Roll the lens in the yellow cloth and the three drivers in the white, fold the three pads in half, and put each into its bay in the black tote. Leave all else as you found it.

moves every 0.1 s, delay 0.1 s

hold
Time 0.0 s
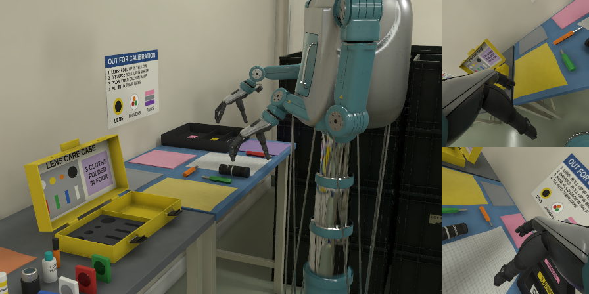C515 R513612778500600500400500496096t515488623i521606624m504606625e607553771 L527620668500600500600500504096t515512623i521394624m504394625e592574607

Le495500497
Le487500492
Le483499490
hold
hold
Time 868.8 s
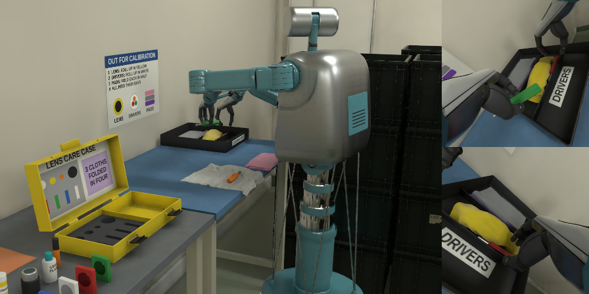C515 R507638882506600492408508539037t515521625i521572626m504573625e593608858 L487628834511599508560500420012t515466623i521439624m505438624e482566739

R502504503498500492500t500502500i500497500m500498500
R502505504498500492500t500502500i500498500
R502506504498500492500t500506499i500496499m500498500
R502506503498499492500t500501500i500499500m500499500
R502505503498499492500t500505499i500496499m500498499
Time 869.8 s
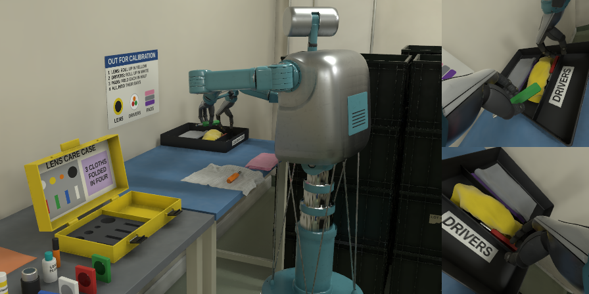C515 R510644885532594486414535537022t515530624i521565625m504567625e582597859 L487628834511599508560500420012t516466623i521439625m505438624e482566739

R500506500t500496501i500502500m500499500
R499505500500500499500 Lt502481494
R500506500 Lt502482494i500514495m500506498
R500505500t500499500 Lt502483494i500513495m500505498
R500505500 Lt501484494
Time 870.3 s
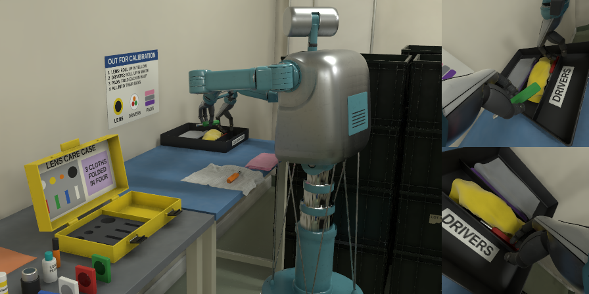C515 R510647885535592485415538537023t515528624i521566625m504566625e581596858 L487628834511599508560500420012t516466624i521439625m505439625e482566739

R500503500 Li499512496m500504498
R500502500500500499500 Lt501485495i499511496
hold
Lt502484495i500512496
R499500500
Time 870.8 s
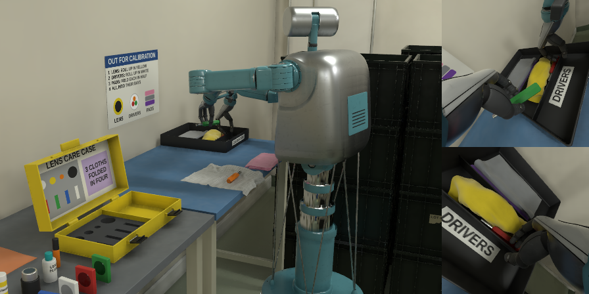C515 R510648885536592485415539536023t515528624i521566625m504566625e580596857 L487628834511599508560500420012t516466623i520439625m505439624e482566739

hold
R498500501
R497500501
R497500501
R497500501
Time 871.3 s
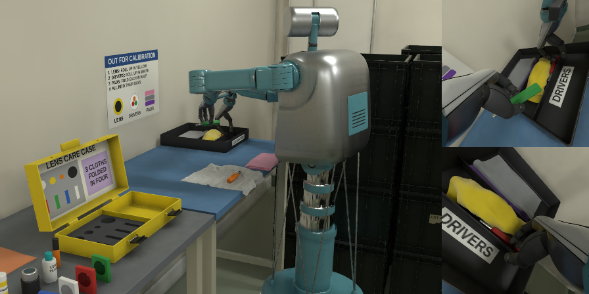C515 R509649885536592485415539537023t515528624i521566625m504566625e579594857 L487628834511599508560500420012t516466624i521439625m505439625e482566739

R496500502
R496500502
R496500502
R496500502
R497500501
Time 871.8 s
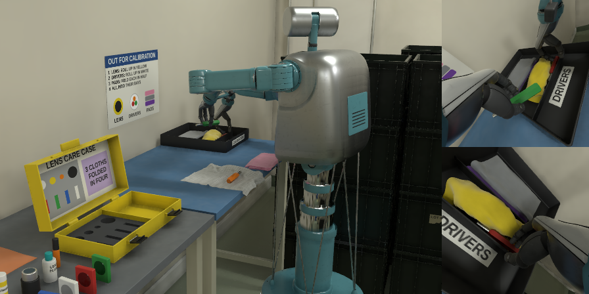C515 R507649886536592485415539536023t515528624i521566625m504566625e576591857 L487628834511599508560500420012t516466624i521439625m505439625e482566739

R498500500
hold
hold
hold
R502500500
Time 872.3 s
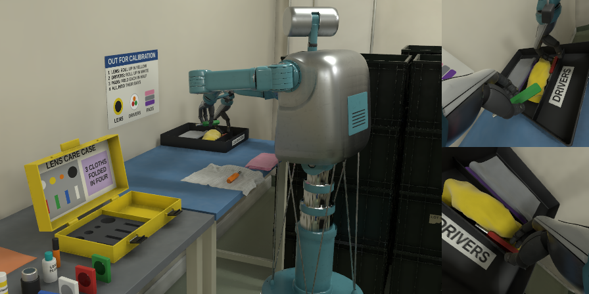C515 R506649887536592485415539536023t515528624i521566625m504566625e575589856 L487628834511599508560500420012t516466624i521439625m505439625e482566739

R504499499
R505499498
R505499498500500501500
R505500498
R505500498
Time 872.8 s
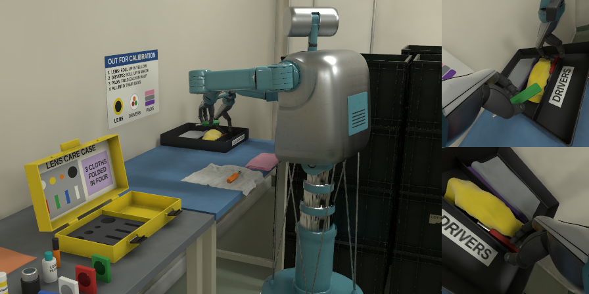C515 R508648886535593485415538537023t515528624i521566625m504566625e578593857 L487628834511599508560500420012t516466624i521439625m505439625e482566739

R503499498
R502500499
hold
R500501500500500499500
R500502500499500498500
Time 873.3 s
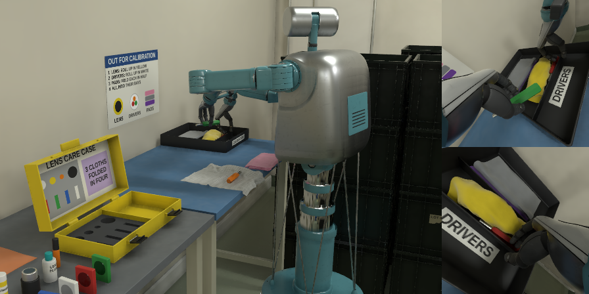C515 R510648885535592485415538537023t515528624i521566625m504566625e580596858 L487628834511599508560500420012t516466624i521439625m505439625e482566739

R500502500
R500502500499500499500
R500502500 L500500500
R500502500500500499500i500501501
Ri500502501m500501501
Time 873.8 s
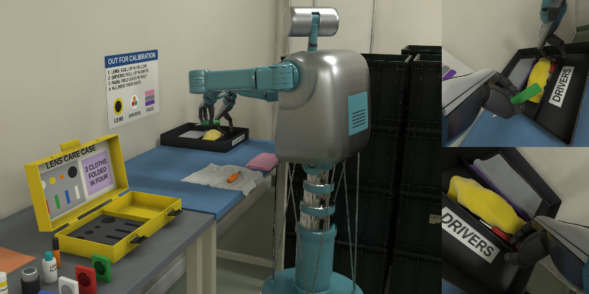C515 R510649885537592484416540536023t515528624i521565625m504565625e578594857 L487628834511599508560500420012t516466624i521439625m505439625e482566739

R500502500
hold
R500502500
R499502501i500503500
R498502501
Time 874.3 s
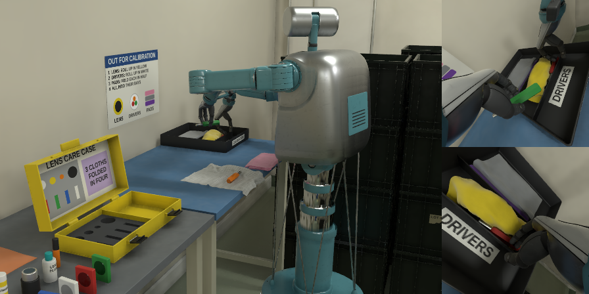C515 R509649885537591484416541536023t515528624i521565625m504566625e578593857 L487628834511599508560500420012t516466624i521439625m505439625e482567739

R498502501i500504501m500502501
R498502502
R497502502
R497502502i500504501
R497502502i500505501m500503500
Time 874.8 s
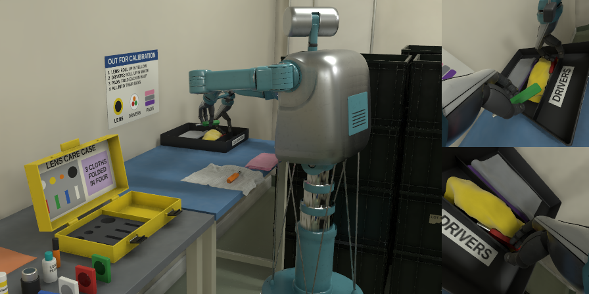C515 R508649886537591484416541536022t515528624i521565625m504565625e575590856 L487628834511599508560500420012t516466624i521439625m505439625e482566739

R497502501
R497502501
Ri500506501m500503501
R499503501
R499503501
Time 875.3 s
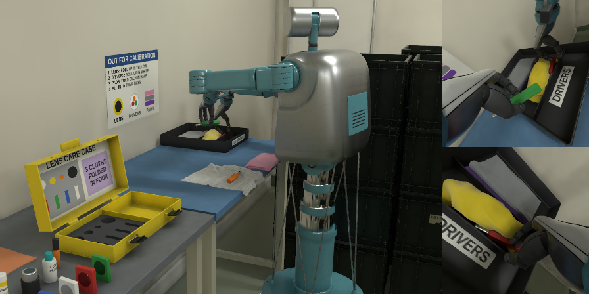C515 R506649887537591484416541536023t515528624i521565625m504567625e573586855 L487628834511599508560500420012t516466624i521439625m505439625e482566739

hold
hold
Ri501506501
Ri501504501m500502501
R501502500500499500500i501503501m500500501
R501501501500498500500m500501501
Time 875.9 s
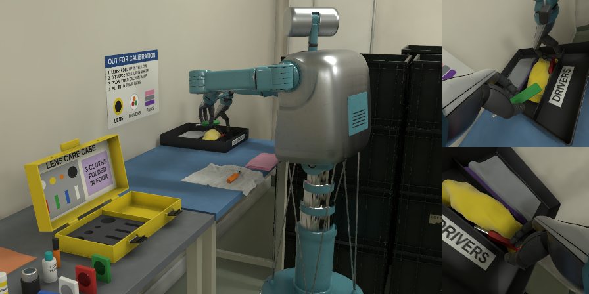C515 R506648887537591484416540536023t515528624i521566625m504567625e572585855 L487628834511599508560500420012t516466624i521439625m505439625e482567739

R500500501500498501500t500504500i500499500m500499500
R499499501501497502500t499500500i500501500
R499500501501497502500
R498500501501497502500t500498500
R497500501501497502500
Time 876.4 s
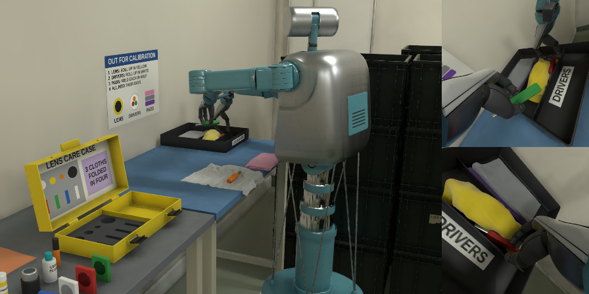C515 R505648887536593487413538532023t515528624i521566625m504566625e574587856 L487628834511599508560500420012t516466624i521439625m505439625e482567739

R497501501501497502500m500501500
R497501501501497502500
R497501501501496503500t500499500
R497501500500496503500
R497501500500497503500
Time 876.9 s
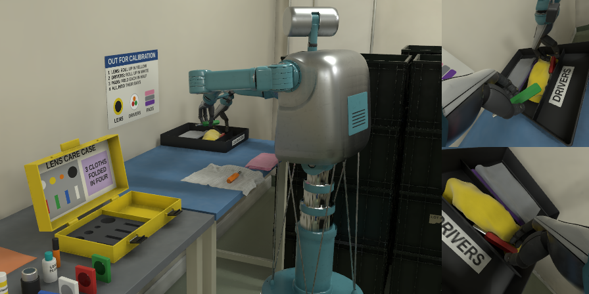C515 R504649888532594491410533527024t515528624i521566625m504566625e574588856 L487628834511599508560500420012t516466624i521439625m505439625e482566739

R498501501501497503500
R499502501501497504500i500501500
R499502501501497504500
R499502500501497505500
R499503500501497505500
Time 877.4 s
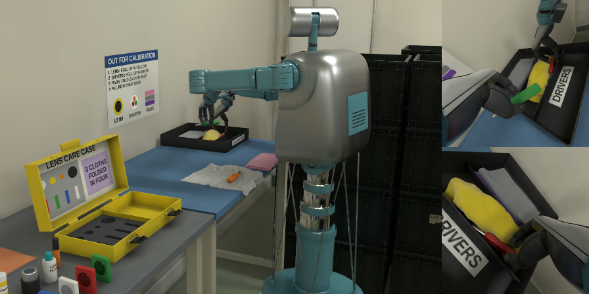C515 R502650888526596494406527522025t515527624i521567625m504566625e576592857 L487628834511599508560500420012t516466624i521439625m505439625e482566739

R500504501501498506500t500499500m500501500
R500503501501498506500 Lt503484495m500504499
R501504500501498506500
R501503500501498506500
R501503500501498505500
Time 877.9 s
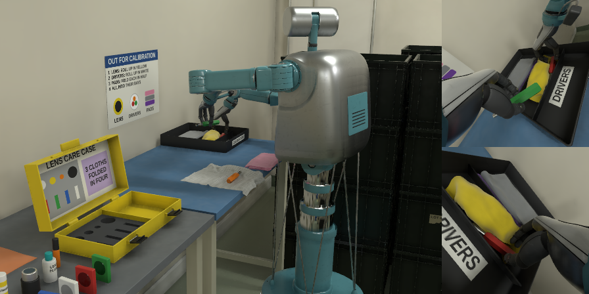C515 R502652889516599497403516519026t515526624i521567625m504567625e582599858 L487628834511599508560500420012t516466624i521439625m505439625e482566739

R501503500501498505500
R501504500501499505500
R501504500501500505500 Lt502486495i499511496m500503499
R501504499501499504500
R501503500501499504500
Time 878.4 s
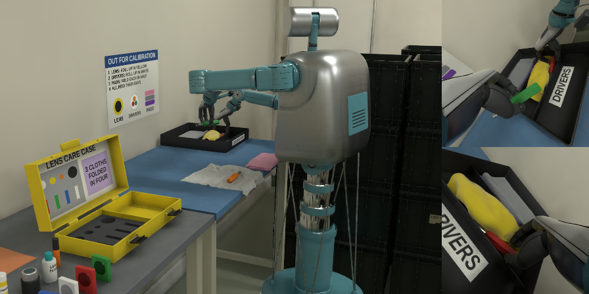C515 R502653889506600499402506517026t515526624i521567625m504567625e588604857 L487628834511599508560500420012t516466624i521439625m505439625e482566739

R501504500500500504500
R501504500500500503500
R501504500 Lt502485495
hold
hold
hold
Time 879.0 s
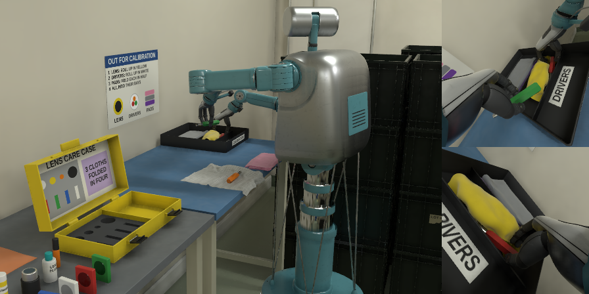C515 R502653889501600500401501516026t515527624i521567625m504567625e590607857 L487628834511599508560500420012t516466624i521439625m505439625e482566739

Rt501501500
Rt501506499i500497499m500498499
hold
R500503500
Ri500498500m500499500
hold
Rt500503499
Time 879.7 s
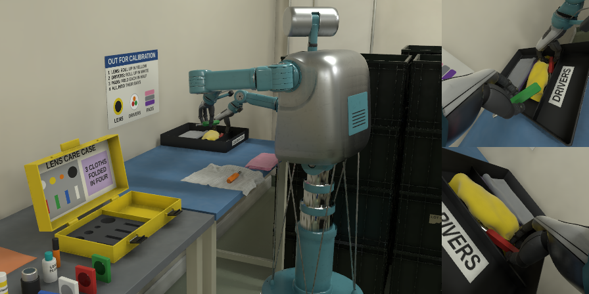C515 R502654889502600500401501516019t515531623i521564624m504565624e590607857 L487628834511599508560500420012t516466624i521439625m505439625e482567739

Rt500505499i499497499m500499500
Rt500506499m500498500
R499501500t501506499i500496499
Rt501508498i500495499m500497500
Rt501509498i500494499
Rt501510497m500496499
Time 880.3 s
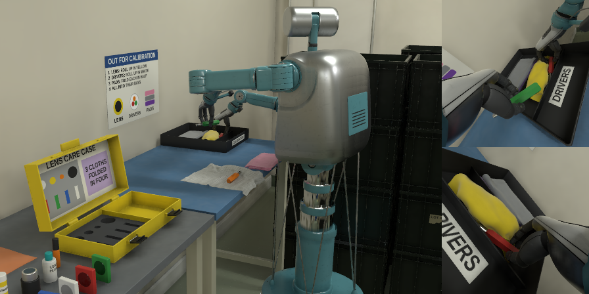C515 R502654889501600500401501516018t515532623i521563624m504565625e590607857 L487628834511599508560500420012t516466624i521439625m505439625e482566739

Rt501512497i500493498
Rt501506498i500496499m500497499
Rt501504500i500498500m500498500
hold
hold
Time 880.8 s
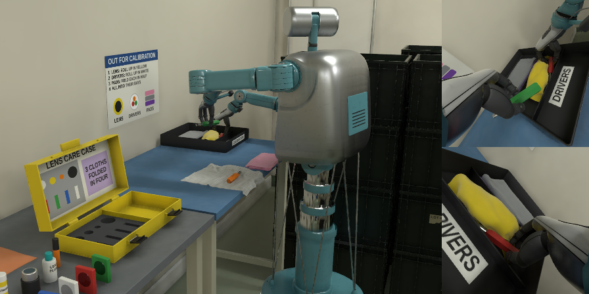C515 R502654889501600500401501516018t515531624i521563625m504564625e590607857 L487628834511599508560500420012t516466624i521439625m505439625e482566739

Rt501507498i500496499m500497499
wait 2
R500501500
hold
R501499500 Lt501486495m500504498
R501498500
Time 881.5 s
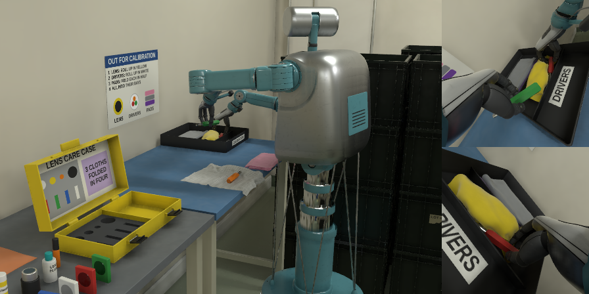C515 R502654889501600500401501516017t515532624i522563625m504564625e590606857 L487628834511599508560500420012t516466624i521439625m505439625e482567739

R501497500
R501496500
R502496501t500504499 Lt501484495i500512496
R502496501
R501496500
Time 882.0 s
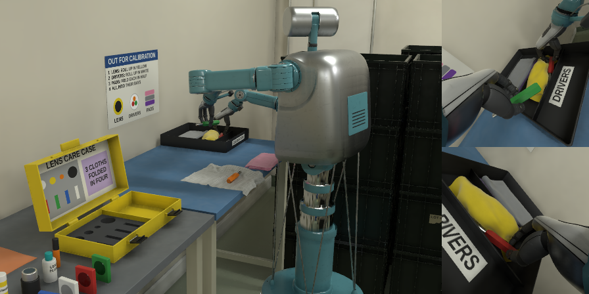C515 R502652889502600500401502516012t516535623i521561625m504562624e591607858 L487628834511599508560500420012t516466623i521439625m505439625e482566739

R501496500
R501496500t500502500m500499500
R501497500t500503500i499498500
R501498501t499497502i500500501m500498501 Lt502486495i498511496
R501498501t500502500i500498500m500499500
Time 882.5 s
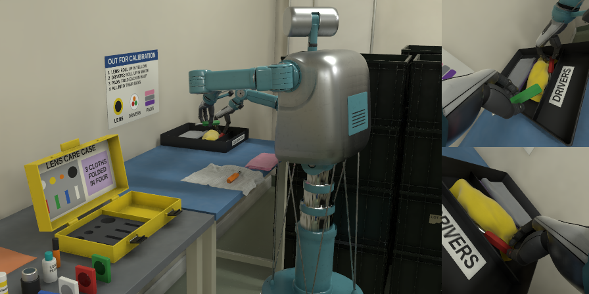C515 R503650889502600500401502516007t516538623i521559624m504561624e591607858 L487628834511599508560500420011t515465624i522439625m505439625e482566739

Rt500497501i500501501m500500501
Rm500499501
hold
Rm500499500
R499500499500500502500
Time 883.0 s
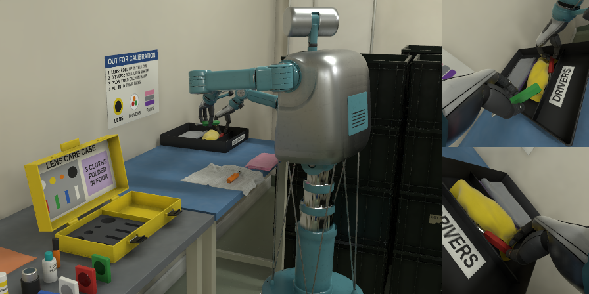C515 R503649889502600500401502516009t515535624i521559625m504559626e592607858 L487628834511599508560500420011t515465623i520439625m505439625e482566739

R498499499501500505500 Lt503485495i500512496
R497498498501500507500
R496498497501500508500
R495499497501500509500
R496499497502500510500
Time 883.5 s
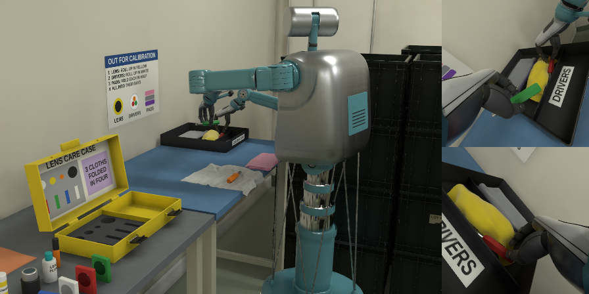C515 R501649888491600501402490516010t515535624i521559625m504559625e594610857 L487628834511599508560500420011t516465623i521439625m505439625e482566739

R497499498502500508500
R498500498501500506500
R498500499
R499501500
R499502500
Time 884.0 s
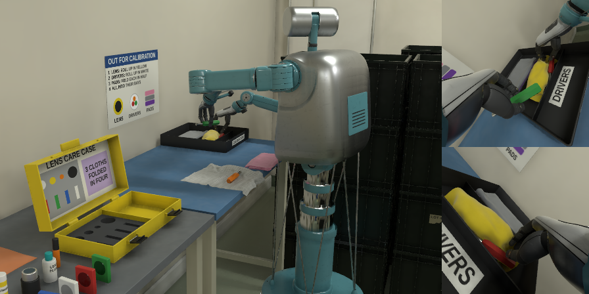C515 R500648888480598503403480516010t515535624i521559625m504559625e598614855 L487628834511599508560500420011t516465623i521439625m505439625e482567739

R499504500
R500504500
R500504500
hold
Rt499498501
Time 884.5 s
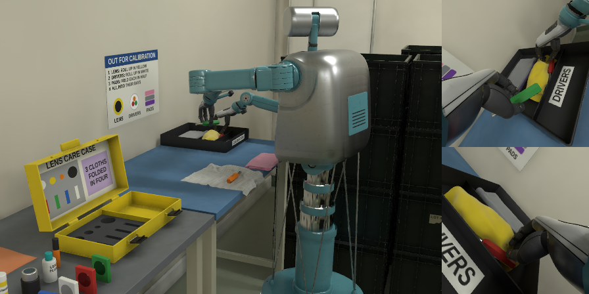C515 R499649888480598503403479516009t516536624i521559625m504559625e598613855 L487628834511599508560500420011t516465623i521439625m505439625e482566739

R500503500500500500500
hold
R501504501
R501504503t499497501
R501504504
R501504505
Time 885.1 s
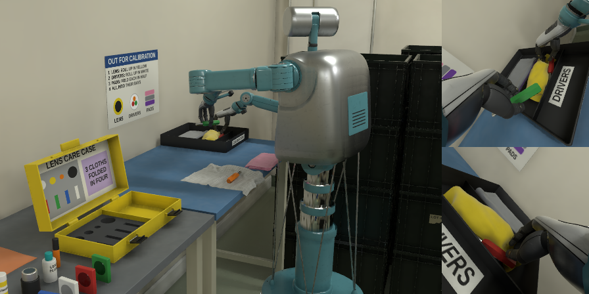C515 R499649888479598503403479516009t516535624i521559625m504559625e598613855 L487628833511599508560500420011t516465623i521439625m505439625e482567739

R502504505
R502504506
R501504506t498496500
R501504506
R502504506
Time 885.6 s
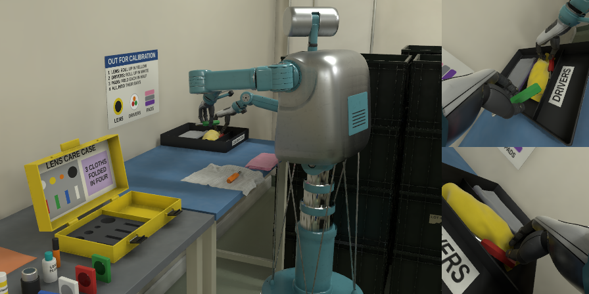C515 R499649890479598503403479516009t516535624i521559625m504559625e597612856 L487628834511599508560500420011t516465623i521439625m505439625e482567739

R502504506t497496501
R502503506t497496501
R501504506
R501504505
R501504503
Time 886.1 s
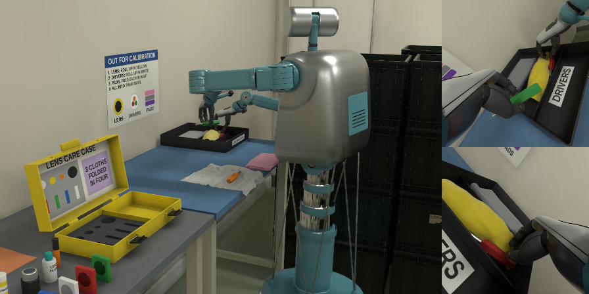C515 R500649893479598503404479516010t515534624i521559625m504559625e597611857 L487628834511599508560500420011t516465623i521439625m505439625e482566739

R502504503
hold
hold
hold
hold
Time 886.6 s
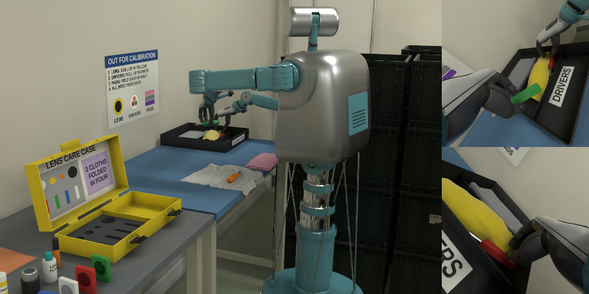C515 R500649894479598503404479516011t515534624i521559625m504559625e597611858 L487628834511599508560500420011t516465623i521439625m505439625e482566739

hold
hold
hold
hold
Rt498498501
Rt498499501
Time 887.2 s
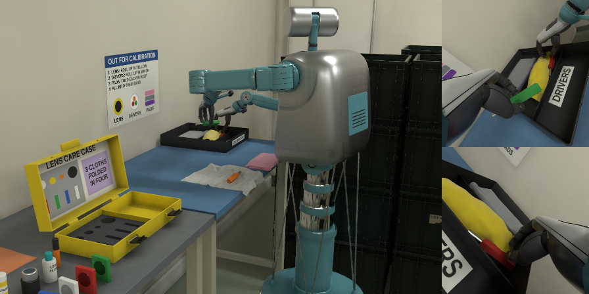C515 R500649894479598503404479516011t515533624i521559625m504559625e597611858 L487628834511599508560500420011t516465623i521439625m505439625e482566739

hold
Rt499499500
R501504501t499499500
R502502501501500499500
R503500502502500498500t499500500i500499500
R504499502502500498500
R503497502502501498500t500500499
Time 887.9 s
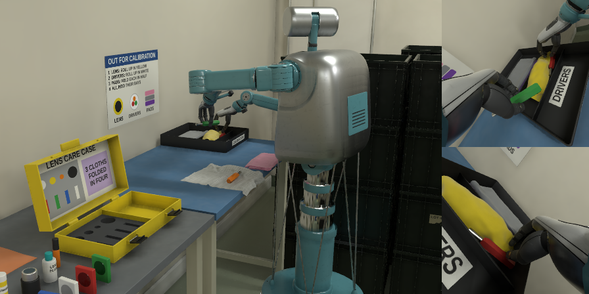C515 R501649894481598505403481515010t514534625i521559626m504559625e597611858 L487628834511599508560500420011t516465623i521439625m505439625e482567739

R503497502502501497500t501501500
R503498501502500496500
R503499501502500495500
R502500501502500494500
R502500502502500493500
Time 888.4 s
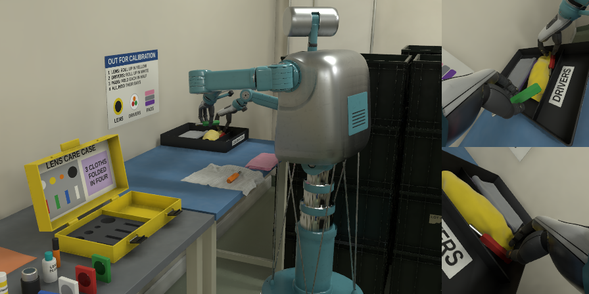C515 R503648895488599509402487516009t514535625i521558625m504559625e597610859 L487628834511599508560500420011t516465623i521439625m505439625e482566739

R502500502502500492500
R503501502502501491500
R502501501501501491500
R502502501501500491500
R502501501501499493500
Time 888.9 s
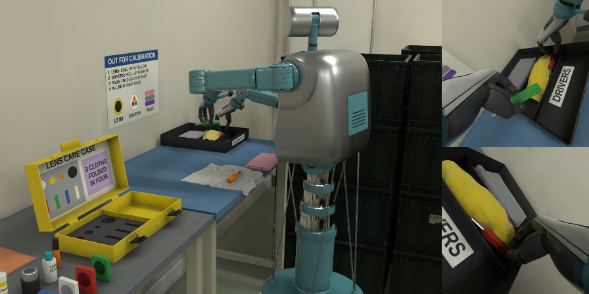C515 R505649896504599512401502516009t514535625i521558625m504559625e593606860 L487628834511599508560500420011t516465623i521439625m505439625e482566739

R501501501501500495500
R501501500
R500501500500500501500
R501502500500500504500t501499500i500501500m500501500
R500502500501500507500
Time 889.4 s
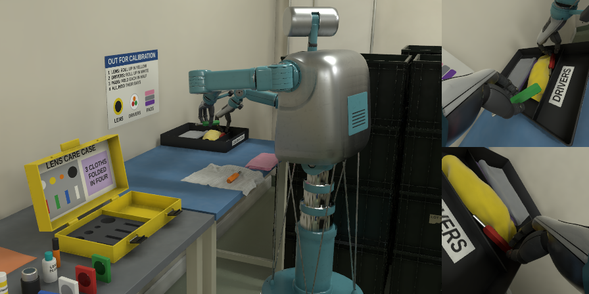C515 R505650896508599513401506516009t514535625i521558625m504559625e590604860 L487628834511599508560500420011t516465623i521439625m505439625e482566739

R500502500501500508500t500498500i500502500m500502500
R500501500502500509500m500501500
R501502501502500509500t500498500i500502500m500502500
R501503501501500509500
R500502500501500508500t500498500i500502500m500502500
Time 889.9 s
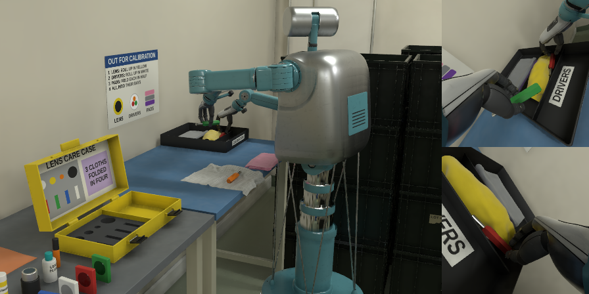C515 R505651897493599515402491516014t515533625i521561625m504561625e597610859 L487628834511599508560500420011t516465623i521439625m505439625e482566739

R499502500501500506500
R499502500501500504500t500498500i500502500m500502500
R499502500500500502500
R499502500500500502500t500498500i500502500m500502500
R499502500m500501500
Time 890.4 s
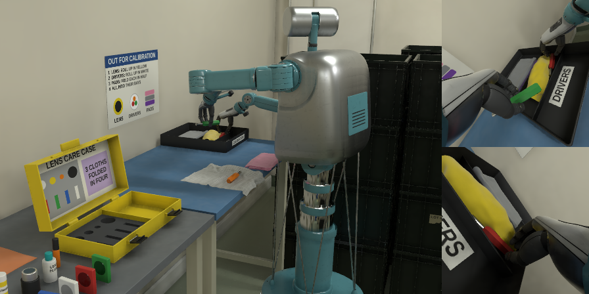C515 R504651897484597516403482516019t515530625i521563625m504564625e600613858 L487628834511599508560500420011t516465623i521439625m505439625e482566739

R499502500t500498500i500502500m500501500
R499501501
R499502501500500501500m500501500
hold
R499502500t501499500i500501500m500501500
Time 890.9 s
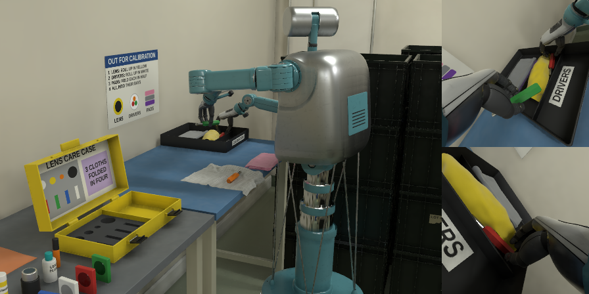C515 R503652897483597517403480516023t515528625i521565625m504565625e600613857 L487628834511599508560500420011t516465623i521439625m505439625e482566739

R499502500501500501500
R499502500i500501500m500501500
R500502500500500501500
R500502500500500501500t500499499i500501500m500501500
R500502500500500501500
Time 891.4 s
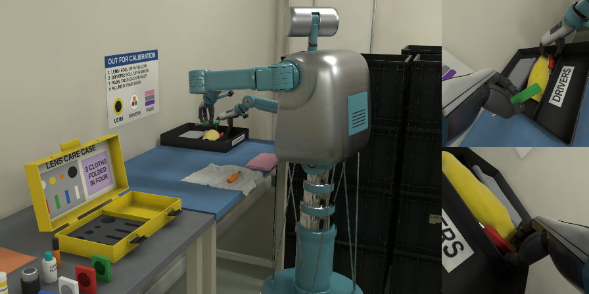C515 R503653897481597517404479516025t515527625i521566625m504566626e600614857 L487628834511599508560500420011t516465623i521439625m505439625e482566739

R500502500500500501500
R500501500500500501500
hold
Rt500500501
R500501500
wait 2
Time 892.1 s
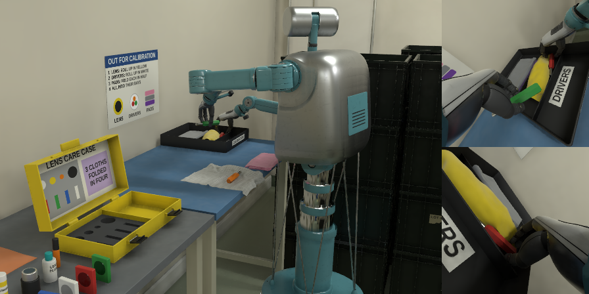C515 R503654897480596517404477516026t515526625i521567625m504567626e601614857 L487628834511599508560500420011t516465623i521439625m505439625e482566739

hold
R499500499
R499501499499499499500
R498501498499499498500
R499501498499499497500t501501499
R499501498499499498500
R499501499499499499500
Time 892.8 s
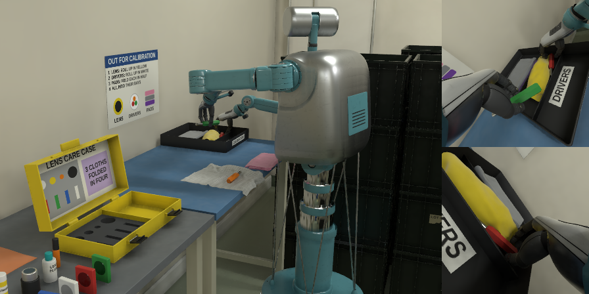C515 R503654896483597516403481514025t515527624i521567625m504567626e600613857 L487628834511599508560500420011t516465623i521439625m505439625e482566739

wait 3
Ri500499500m500499500
Rt500504499i500496499m500498499
Rt501508498i500493498m500496498
Rt501510498i500493498m500496499
Rt501514496i500491497m500495498
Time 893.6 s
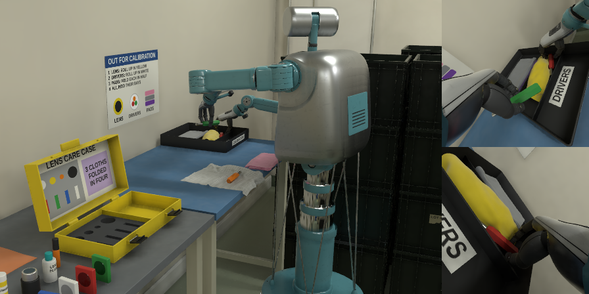C515 R502654896483597515403481514020t515530623i521564625m504565625e599613857 L487628834511599508560500420011t516465623i521439625m505439625e482566739

Rt502521493i499487496m500493498
Rt502523492i499485495m500492497
Rt502520493i499487496
Rt502515495i500489497m501494498
Rt501511497i500493498m501495499
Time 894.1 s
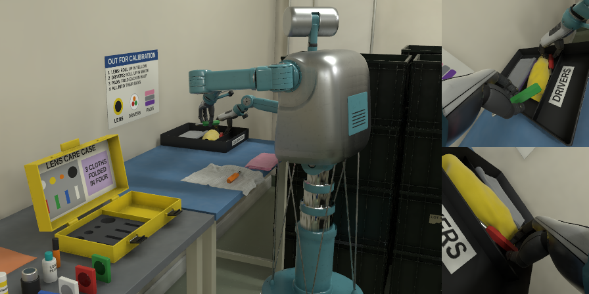C515 R502654896483597515403481514015t515533623i521562624m504563624e599613857 L487628834511599508560500420011t516465623i521439625m505439625e482566739

Rt501505499i500496499m500497500
Rt500503500i500497500m500498500
hold
Rm500497499
Rt501505499i500496499
